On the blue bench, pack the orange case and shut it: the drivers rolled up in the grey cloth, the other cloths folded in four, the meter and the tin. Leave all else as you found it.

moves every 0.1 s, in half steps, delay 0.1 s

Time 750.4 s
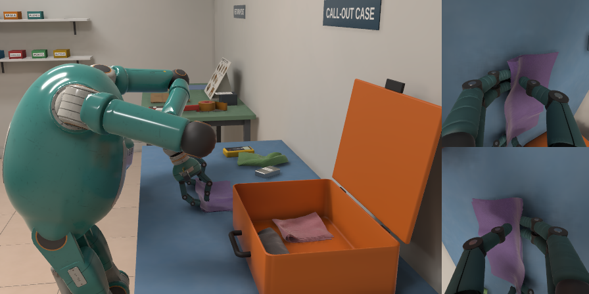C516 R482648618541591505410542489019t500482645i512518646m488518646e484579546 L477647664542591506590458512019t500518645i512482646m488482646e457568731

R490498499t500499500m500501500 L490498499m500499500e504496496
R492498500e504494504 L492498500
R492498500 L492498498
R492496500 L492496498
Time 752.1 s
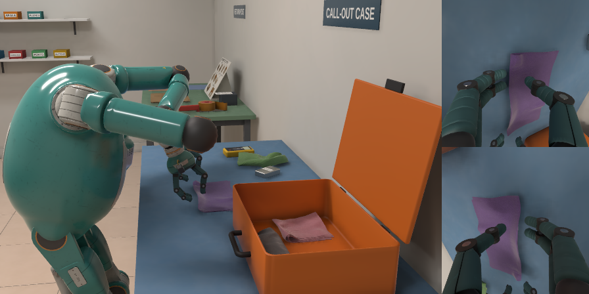C516 R477641618537593505408537488030t500476645i512523646m488523646e485575546 L471641663537593505592463512030t500524646i512477647m488477646e458563731

R511468511493478514500 L511470523495500514500e474456533
R513468513491474511500 L516468527495500514500
R513468515493474512500 L516468527493502514500
R515468515493474514500 L516470527493502512500
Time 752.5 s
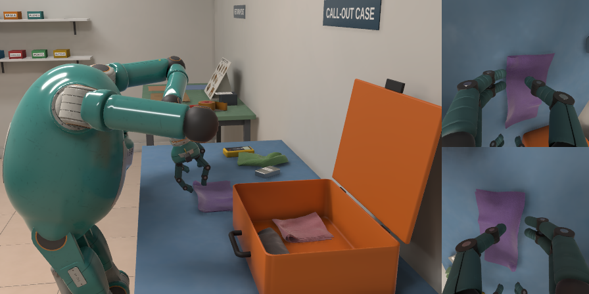C516 R479634620527596505408528473030t500476645i512523646m488523646e486568546 L473634667528596502595472513030t500524646i512477647m488477646e453554737

R515466513493474514500 L516470527493500512500
R513468513493474514500e502466508 L516470527495500514500
R513468513491474513500 L516468527495502514500
R513468515491472511500 L516468527493502514500
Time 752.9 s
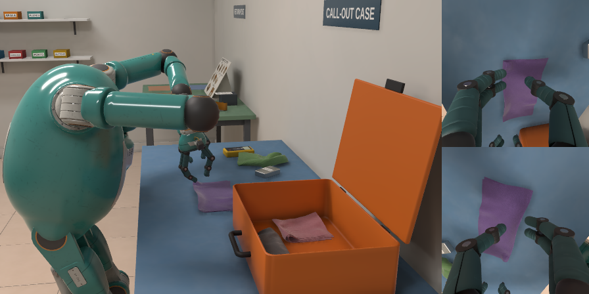C516 R482627623517598504413517454030t500476645i512523646m488523646e486561547 L477627673518598497598482513030t500524646i512477647m488477646e445548743

R513472515493472512500 L514472527493500512500
R513482515496472508500 L513482525494500508500
R513494517498472504500 L509494523492500504500
R513500517498470502500 L505500522492500502500
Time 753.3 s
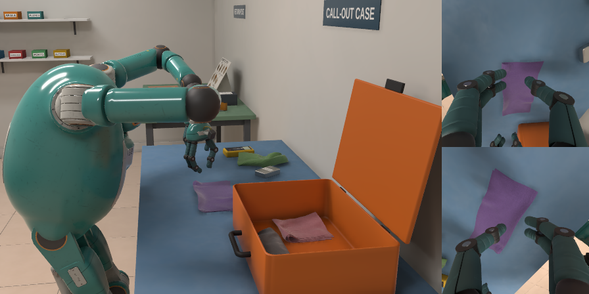C516 R484621626508600502424507436030t500476645i512523646m488523646e487557550 L480621678510599492599491513030t500524646i512477647m488477646e440545747

R513500517498470502500 L505500522494502502500
R511500519498470502500 L505500522492502502500
R511500519498470502500 L505502522492500502500
R513500517498470502500 L505502524492500502500
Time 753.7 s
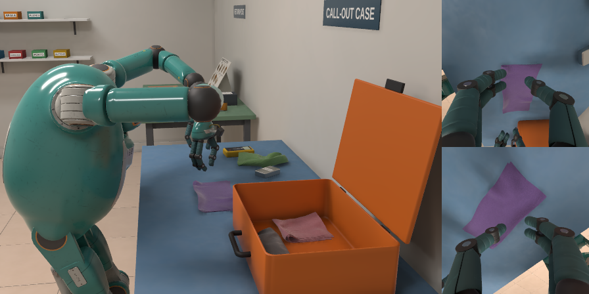C516 R487621630506600502440505420030t500476645i512523646m488523646e488557554 L481621683508599485599493513030t500524646i512477647m488477646e434546751

R513500517500470502500 L505500522492500502500
R511500519500470502500 L505500522494500502500
R511500519498470502500 L505500522494500502500
R511500519498470502500 L505500520492500502500
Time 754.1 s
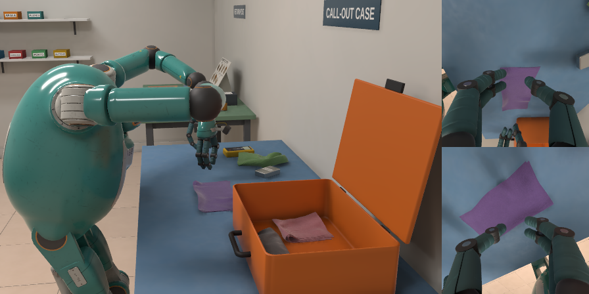C516 R489621634504600502460504408030t500476645i512523646m488523646e488558558 L482621688507598480599495513030t500524646i512477647m488477646e429546754

R513500517498470502500 L507500522492500500500
R513500517500470502500 L505500522492500502500
R513500517500470502500 L505500522492500502500
R511500519498470502500 L505500522492500502500
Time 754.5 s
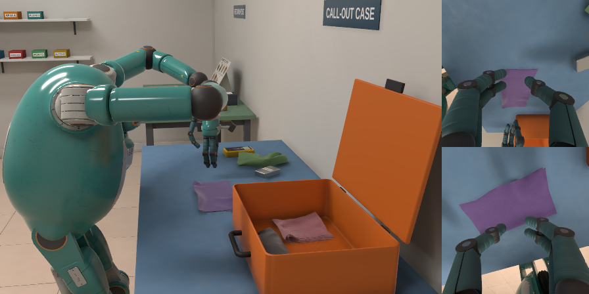C516 R492621638502600501483502402030t500476645i512523646m488523646e488558562 L483621693506596474599497513030t500524646i512477647m488477646e425547756

R511500519498470502500 L505502520492500502500
R511500519498470504500 L505502522492500502500
R511500517500472502500 L505500520494502502500
R507500510500484500500 L503500512e494494502
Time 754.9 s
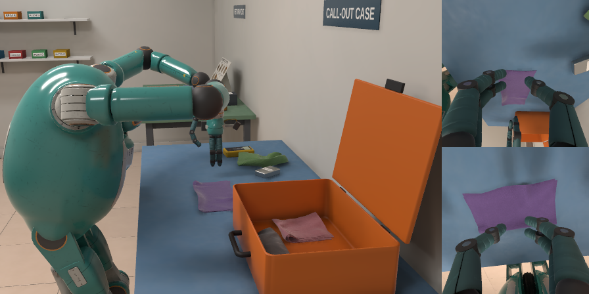C516 R494622642500600500506500400030t500476645i512523646m488523646e489558567 L484621697505595468599499514030t500524646i512477647m488477646e422547758

L500500504498500500500
hold
R500500500500500500500
hold
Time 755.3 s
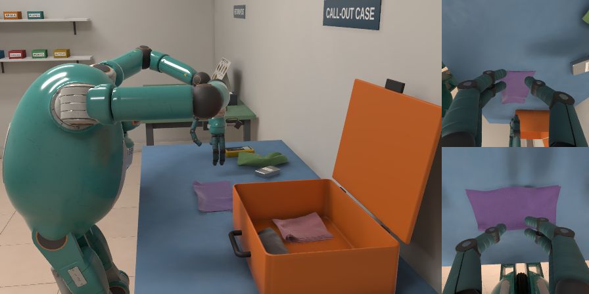C516 R495622643500600500513500401030t500476645i512523646m488523646e488558568 L484621699505594466599500513030t500524646i512477647m488477646e421546758

R500506500t500495500i500504500m500505500
R498540500t500490500i500510500m500510500
R496574500i500509500
R496588500
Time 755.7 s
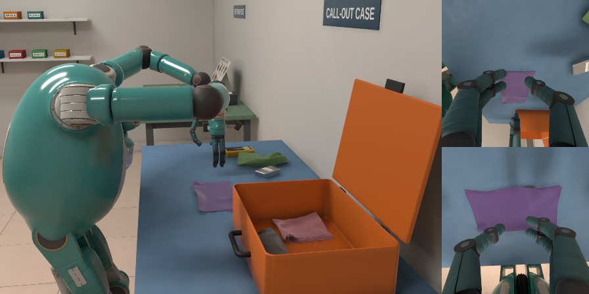C516 R495625643500600500513500401038t500472645i512527646m488527647e488560568 L484621699505594466599500513030t500524646i512477647m488477646e421546758

R498586500
R498566500
R500546500
R500536500
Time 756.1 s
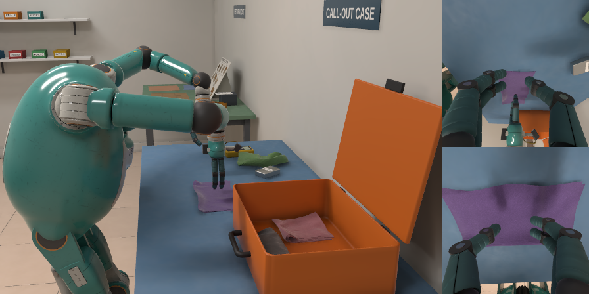C516 R495643643500600500513500401050t500466645i512533646m488533647e488570569 L484621699505594466599500513030t500524646i512477647m488477646e421546758

R500532500
R500518500
R500506500
hold
